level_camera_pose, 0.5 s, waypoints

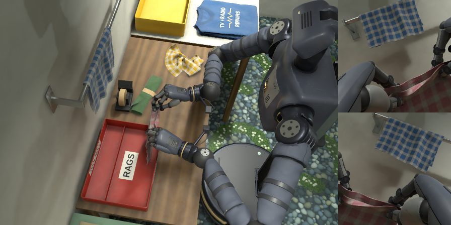R -15 1056 705, -74 62 -26, -66 -74 10, 0, tips 14 38 125, 24 51 126, 7 52 127, -10 43 56, -22 42 51. L -31 1072 600, -62 62 47, 66 74 -11, 0, tips 15 -38 126, 25 -50 126, 7 -53 127, -10 -43 55, -22 -42 51. Base. Camera 2099, 3 84 54, 100 -3 0
R496764426426562474434426510000t500500500i500500500m500500500r500500500l500500500 L492768400438562547566574489000t500500500i500500500m500500500r500500500l500500500 B500500500

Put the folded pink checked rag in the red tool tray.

R465798430429566473430429511000t502516494i498492497m499492496 L461802404441565547570571490000t501484495i497507498m499509496
